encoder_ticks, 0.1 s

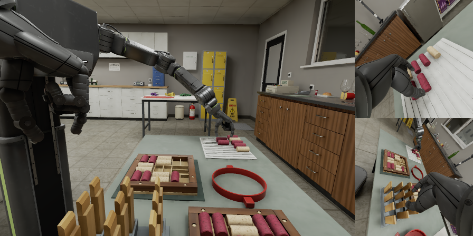R joints 86 79 -93 106 116 -57 -52, 452 -300 243, 0 0 -100, 34 94 0, 15, tips 12 20 104, 13 60 105, 5 36 62, -9 34 55, -18 32 50. L joints 69 55 -102 78 41 -38 74, 587 381 57, 0 -1 -100, -95 -32 0, 36, tips 12 -6 105, 13 -73 106, 5 -37 63, -9 -33 56, -18 -32 50. Torso joints 785. Base. Camera 652 -443 301, -33 92 -21, 94 34 2
3023,2943,987,3259,3366,1399,1454,15,12,20,104,13,60,105,5,36,62,-9,34,55,-18,32,50,2834,2675,883,2934,2515,1612,2889,36,12,-6,105,13,-73,106,5,-37,63,-9,-33,56,-18,-32,50,785,0,0,2048

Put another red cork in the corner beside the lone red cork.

3023,2943,987,3259,3366,1399,1454,15,13,20,104,13,60,105,5,36,62,-9,34,55,-17,33,49,2804,2653,886,2897,2494,1637,2906,36,12,-7,105,13,-72,106,5,-37,63,-9,-33,56,-18,-33,50,785,0,0,2048
